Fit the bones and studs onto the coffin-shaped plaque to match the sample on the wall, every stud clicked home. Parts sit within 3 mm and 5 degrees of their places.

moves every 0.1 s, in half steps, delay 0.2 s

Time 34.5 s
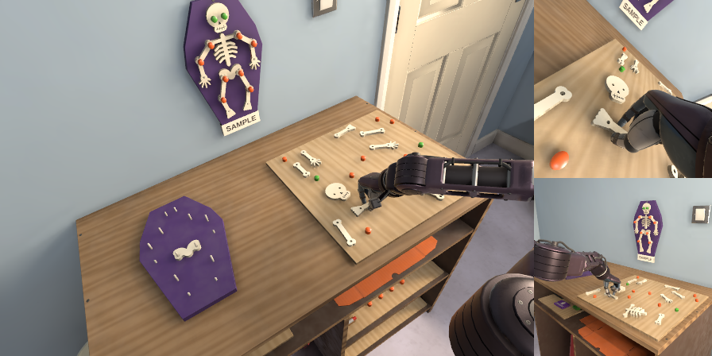C543 R542655381499600500461500592004t513529604i513553605m505537562r492533555l482533550e609596326

R497492499t500502499i500498499m500500498r500501499l500500499e497486505
R497478499t500503499i500497499r500500498l500500498e500464506
R494458495m500500497e500452506
R491440492501498497500r500500498
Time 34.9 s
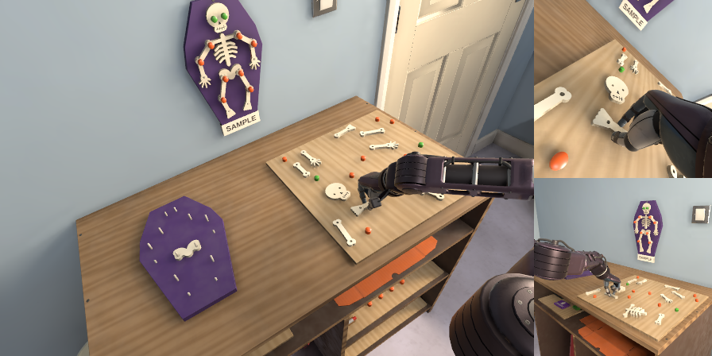C543 R542654382499600500461500592002t513530604i513552605m506537561r492534554l482533549e608593326

R467430483499486498500i500498500
R430428472500470500500
R395444458500456500500
R377470448500450500500t500502499e448492554
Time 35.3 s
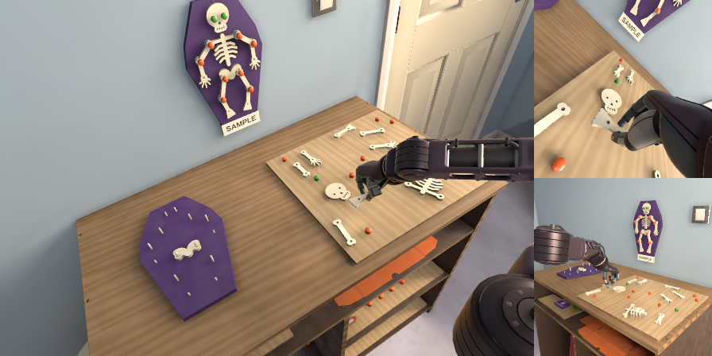C543 R538643380500600500456500590002t513530604i513552605m506537559r492534553l482533548e608586327

R369490444498446501500e436504562
R367498443498444501500e422508566
R365498444498442501500t500502500e410506566
R367500443500444500500
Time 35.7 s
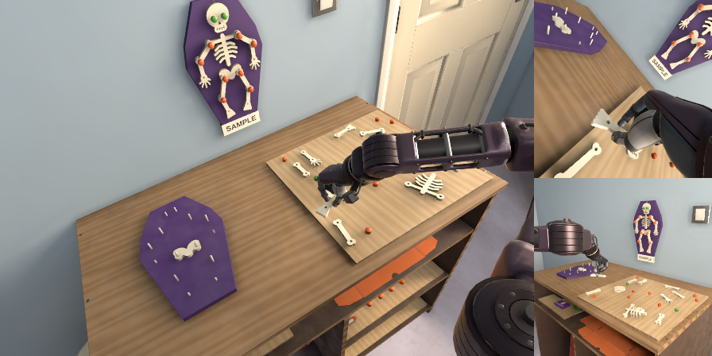C543 R515637370500600500428500569002t513530604i513552605m506537559r492534553l482533548e599583337

R367500443501444502500
R369498443499444503500
R369500443499444503500
R367500443499444503500
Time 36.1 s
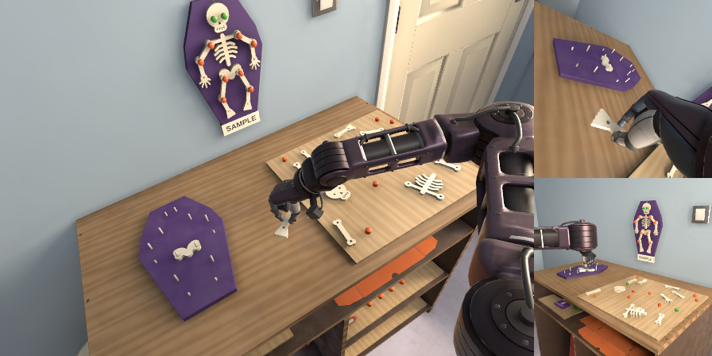C543 R489637360501600500407501537002t513530605i513552605m506537559r492534553l482533548e580584350

R369504444500444500500
R372512446500446500500e367514510
R391524452501454502500e385512502
R424540465499468503500e417510497
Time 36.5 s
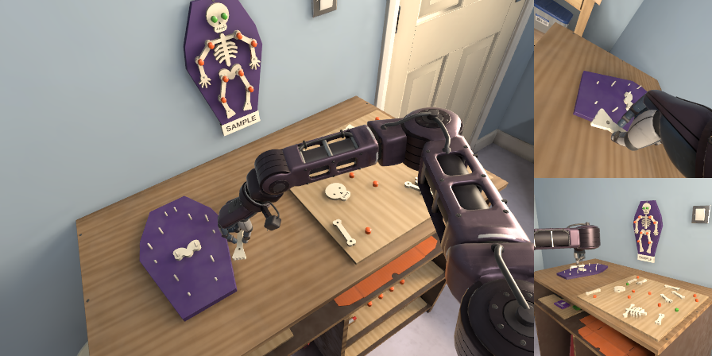C543 R463638349501600499400501499002t513530605i513552605m506537559r492534553l482533548e555588356

R459540482501482502500
R486524494501492502500
R499510498
hold
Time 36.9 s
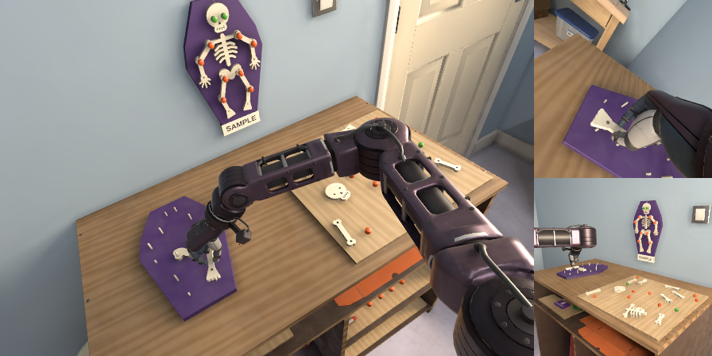C543 R449645343501600498402500479002t513530605i513552605m506537559r492534553l482533548e537590356

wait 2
R499498498
hold
R499500498495500497500
R498504501492500494500
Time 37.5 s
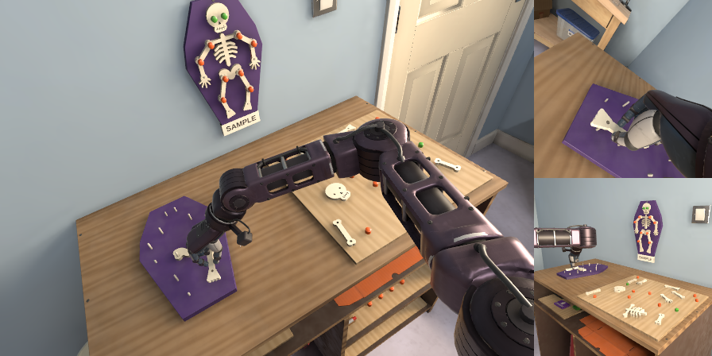C543 R449645343500600498402500479002t513530605i513552605m506537559r492534553l482533548e536590356

R498510501492500494500
R498514501494500495500
R499514498
R501512497
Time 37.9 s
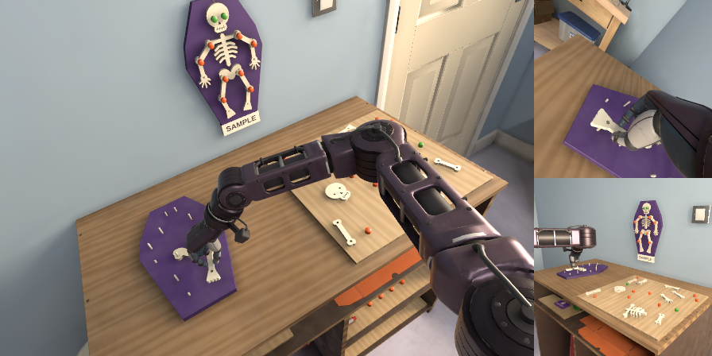C543 R448646343503600494402502478002t513530605i513552605m506537559r492534553l482533548e535591356

hold
hold
hold
hold
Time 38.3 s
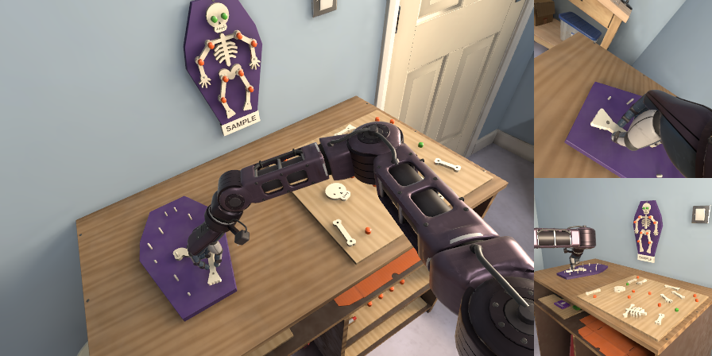C543 R448649343504600493402502478002t513530605i513552605m506537559r492534553l482533548e534591356

hold
R501498497
R503498497
R503498497498500501500
hold
R499500498500500500500
hold
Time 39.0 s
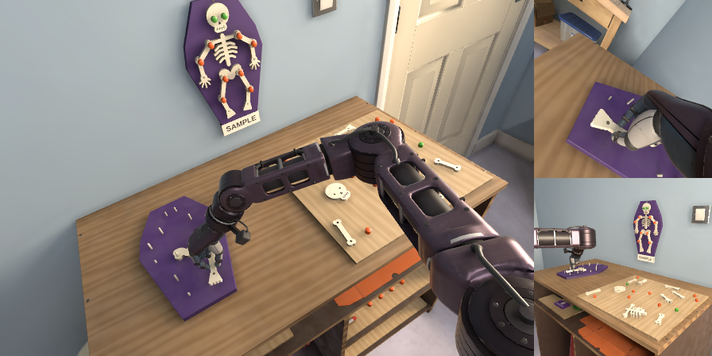C543 R449649343504600492402502478002t513530605i513552605m506537559r492534553l482533548e535591356

hold
R499506498499502498500
R499514498
R499522498499502498500
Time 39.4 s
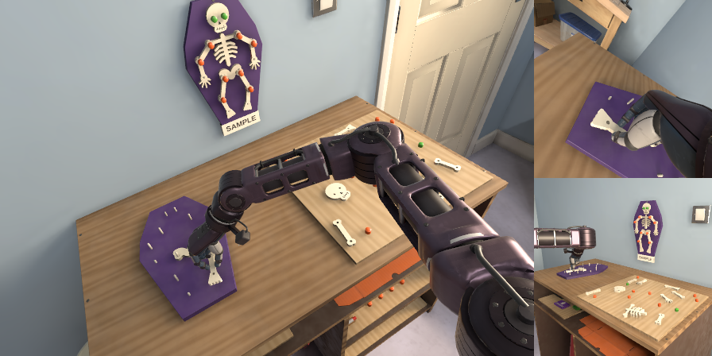C543 R449649343504600492402502479002t513530605i513552605m506537559r492534553l482533548e534591356

R500522500
R502516499
R501508497
hold
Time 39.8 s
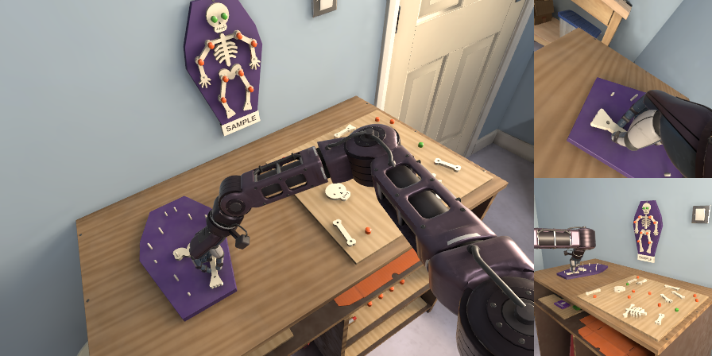C543 R449653343505600492402503480002t513530605i513552605m506537559r492534553l482533548e533592355

hold
hold
Rt500501500i500499500
Rt500501500i500501500
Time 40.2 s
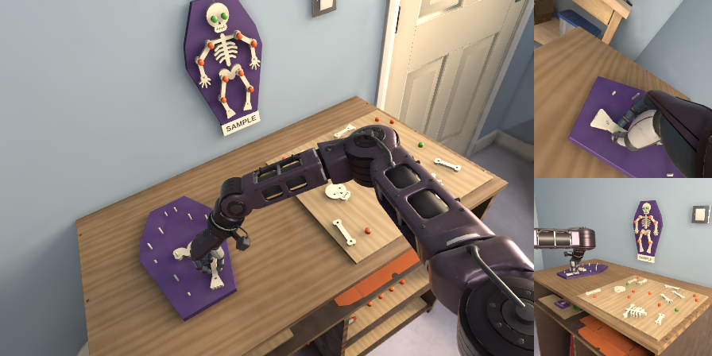C543 R449654343505600492402503480002t513530605i513552605m506537559r492534553l482533548e533593355

Rt500498500i500502500
Rt500496500i500504500
Rt500486500i500510500m500500501r500500501l500500501
Rt500485500i500511500r500500502
Ri500508500m500500502
Rm500500502r500500502l500500501
hold
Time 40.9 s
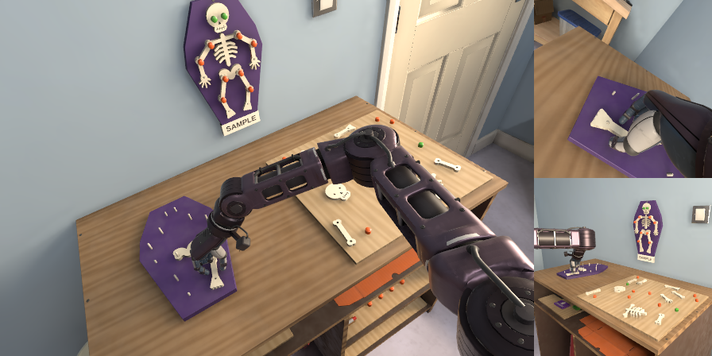C543 R449654343505600492402503480018t512519605i513561605m506537560r492534554l482533548e533593355

Rl500500501
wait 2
R499490498
R499476498
R505458496
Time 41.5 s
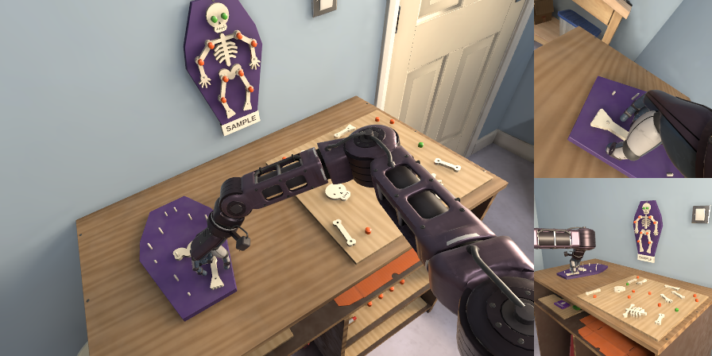C543 R449654343505600492402503480025t512513605i513565605m506537562r492534555l482533550e533592355

R512444492501500502500
R538446480502500506500
R575460464504500511500
R599480456505488517500
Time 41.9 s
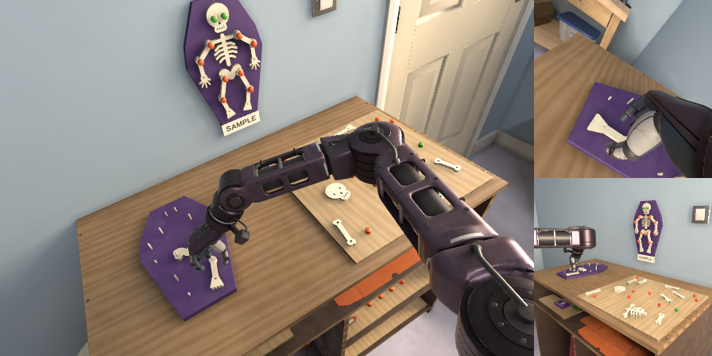C543 R449647343504600492402503480025t512513605i513565605m506537562r492534555l482533550e535591356

R602492458507466523500
R578498474509446522500
R542502493510434518500
R509502510512428513500
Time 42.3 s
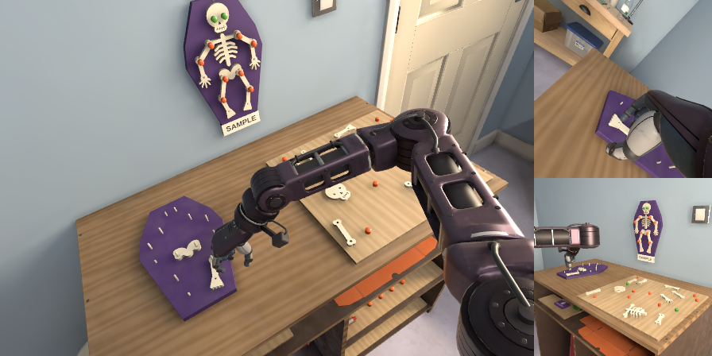C543 R465641336494600496405493471025t512513605i513565605m506537562r492534555l482533550e554587357

R489502518512426511500
R479500521514424510500
R474500525515424508500
R471498528517424507500
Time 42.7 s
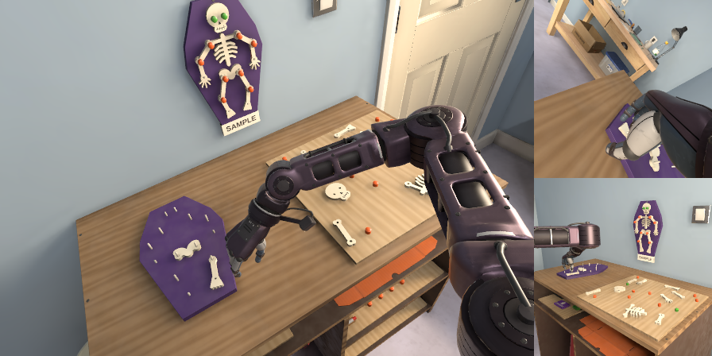C543 R469642337484599499433488426025t512513605i513565605m506537562r492534555l482533550e553588357

R467500529517428507500
R470500524516436505500e420504493
R476500518514450504500e435498493
R485498511509468503500
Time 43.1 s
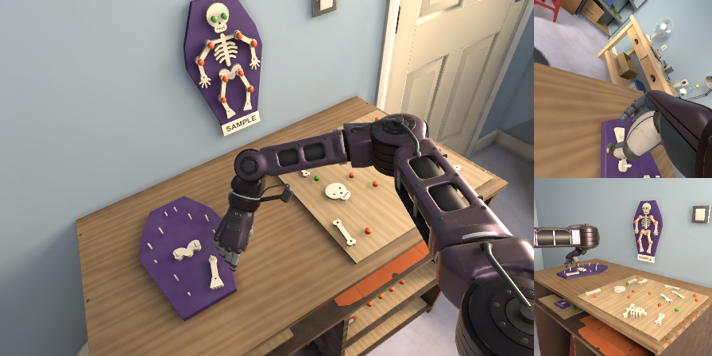C543 R464642343479598499472494404025t512513605i513565605m506537562r492534555l482533550e541589357

R494498506504484501500
hold
hold
R501500497502500499500
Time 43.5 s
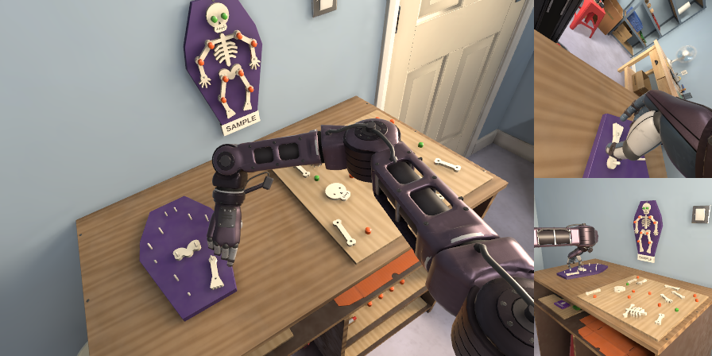C543 R461642346477597500497499400025t512513605i513565605m506537562r492534555l482533550e532589355

hold
hold
hold
B497497500
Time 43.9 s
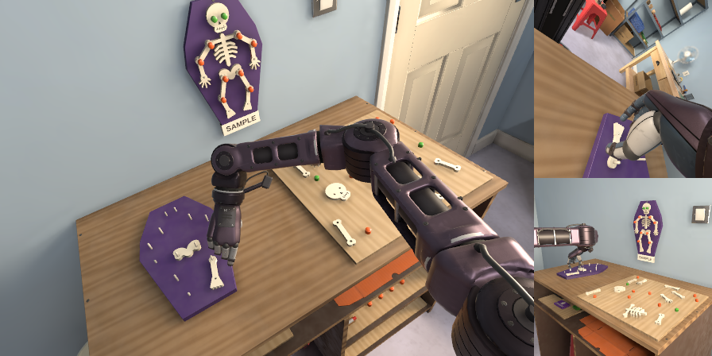C543 R461642346478597500498500400025t512513605i513565605m506537562r492534555l482533550e532589355

B493492500
B487486500
B482480500
B476474500
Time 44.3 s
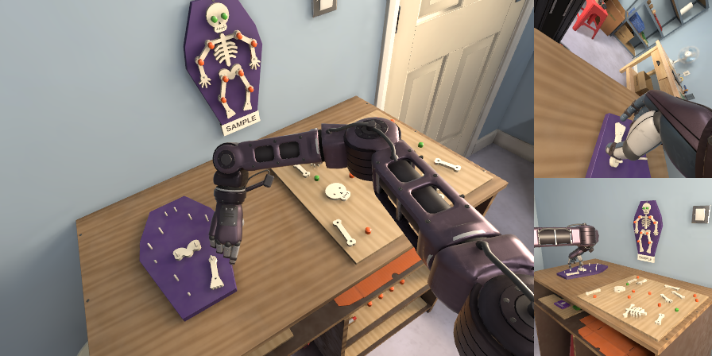C543 R462642347478598501498500400025t512513605i513565605m506537562r492534555l482533550e533589356

B472469500
B468465500
B464461500
B459456500
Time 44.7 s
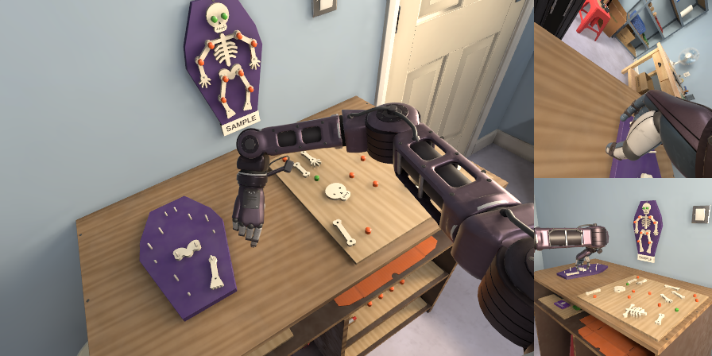C543 R475642358478598500498500400025t512513605i513565605m506537562r492534555l482533550e544589366

B457453500
B454450500
B453448500
B452447500
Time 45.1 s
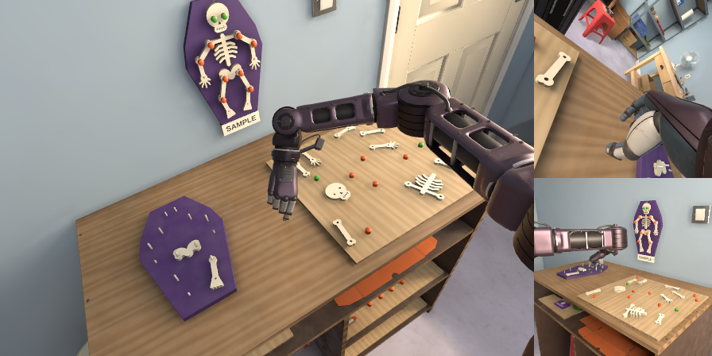C543 R494642375478598500498500400025t512513605i513565605m506537562r492534555l482533550e562589382

B451447500
B450446500
B451447500
B453448500
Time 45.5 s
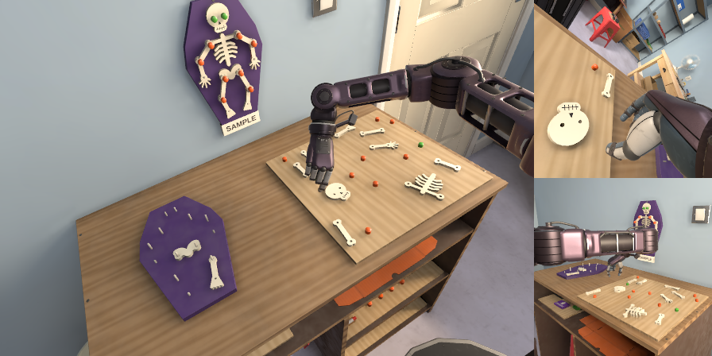C543 R517642395478598500498500400025t512513605i513565605m506537562r492534555l482533550e585589402

B454450500
B456452500
B459456500
B463459500
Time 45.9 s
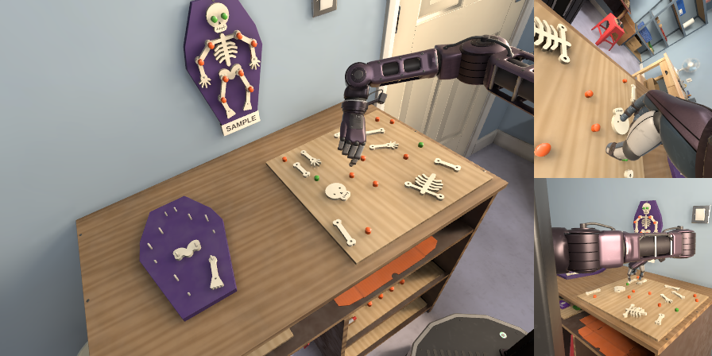C543 R539642415478597500498500400025t512513605i513565605m506537562r492534555l482533550e607589422

B467464500
B471468500
B475473500
B480479500
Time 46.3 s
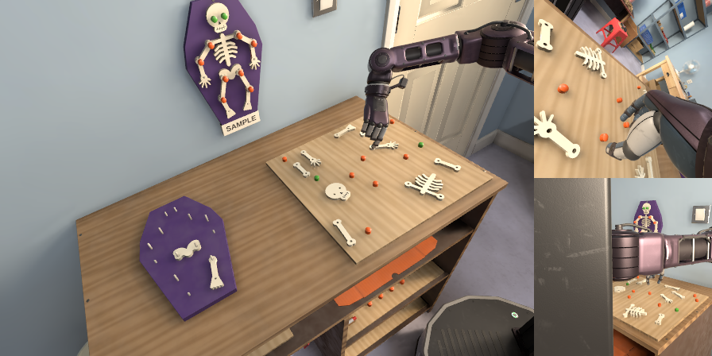C543 R556642430478597500498500400025t512513605i513565605m506537562r492534555l482533550e625589438

B485484500
B491490500
hold
hold
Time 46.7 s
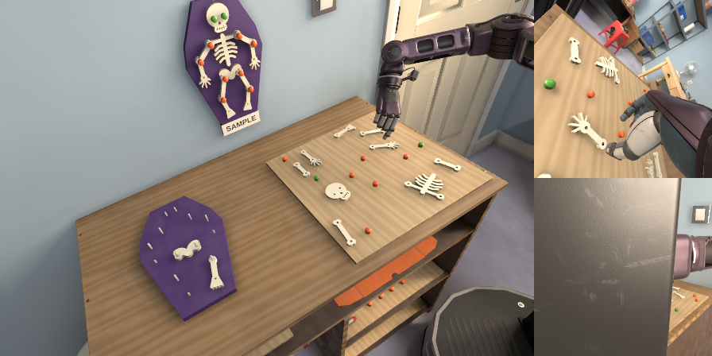C543 R565641437478597500498500400025t512513605i513565605m506537562r492534555l482533550e635589446

hold
hold
hold
R504510499t500506500i500495500
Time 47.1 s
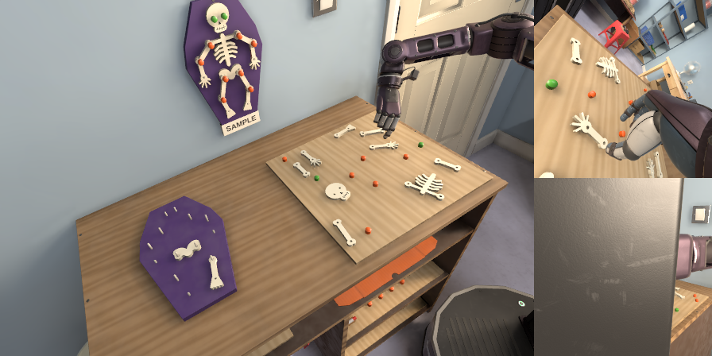C543 R565642437478598501498500400025t512513605i513565605m506537562r492534555l482533550e636589447

R506524498
R508544498500498500500t500506500i500495500
R508558500t500506500i500495500
R506556500t500506500i500495500
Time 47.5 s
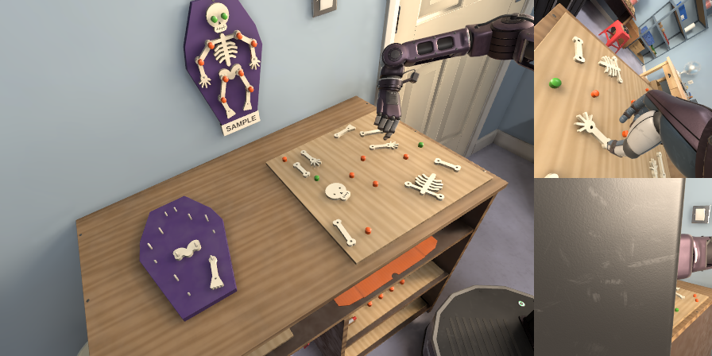C543 R566645438478598500498500400018t512518605i513561605m506537562r492534555l482533550e636590447

R502544499t500505500i500495500
R501524497t500505500i500494500
R501510497t500506500i500494500
Rt500506500i500494500
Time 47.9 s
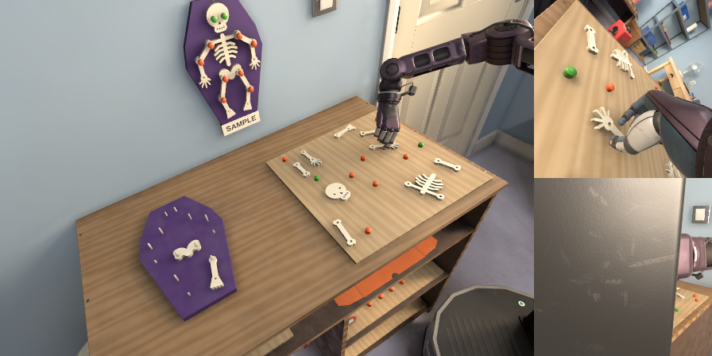C543 R567655438478598500499500400010t513524605i513555606m506537562r492534555l482533550e635593447

Rt500507500i500494500
Rt501507499i501494500
Rt501505498i501495498
Rt501505498m500499498r500500498l501500499
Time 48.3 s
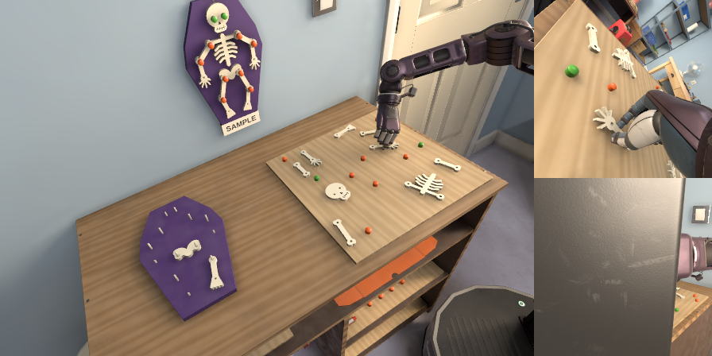C543 R567655438478597500499500400002t512529606i513550606m506537562r492534555l482533550e635593447

Rl501500498
Rm500500497r500500498
Rr500500498l500500498
hold
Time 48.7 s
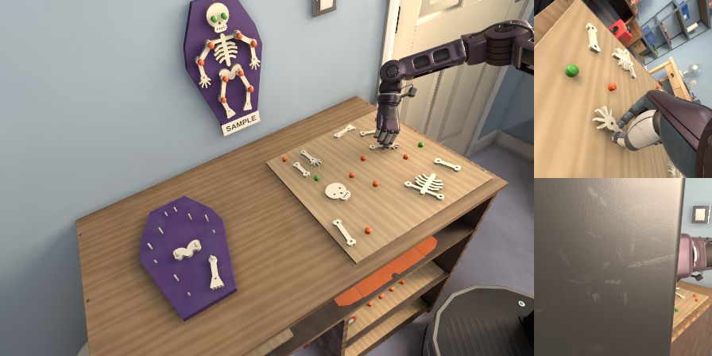C543 R567655438478597500499500400001t512529605i513549605m506536560r492534554l482533548e635593447

hold
R499486498r500501499
R499470496t500504499
R489452491500506500500t500503499i500497499r500501500
R472442484499514498500l500500501
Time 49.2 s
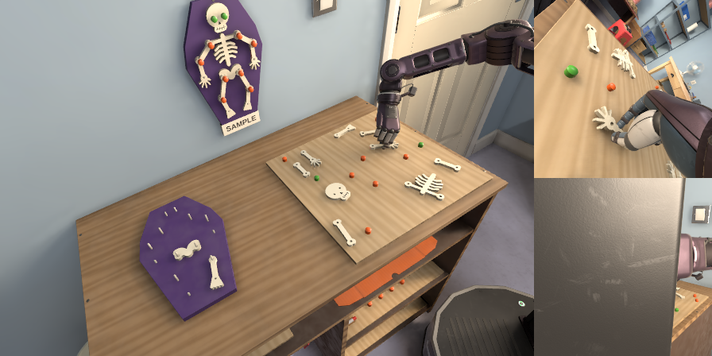C543 R567654438478597500499500400002t512529605i513549605m506537559r492534552l482533547e635593447

R435448466499534498500m500500501r500500501
R400462449499550496500e448488487
R378478438499562496500
R373488435499566496500
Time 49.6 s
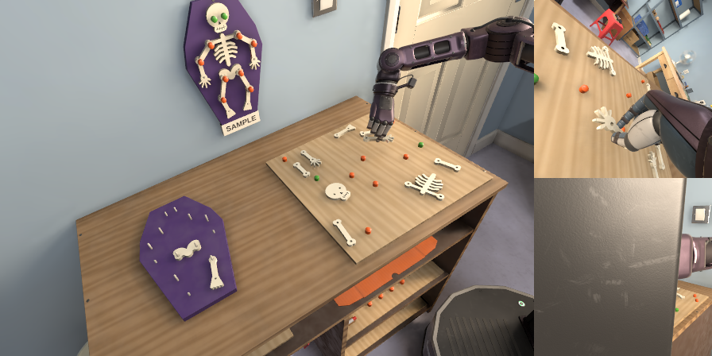C543 R555644432480598504479500402002t512529605i513550605m506537559r492534553l482533548e631590446

R370494432500568500500
R372496433501566502500e411486457
R372496433501566504500
R377496436503564503500
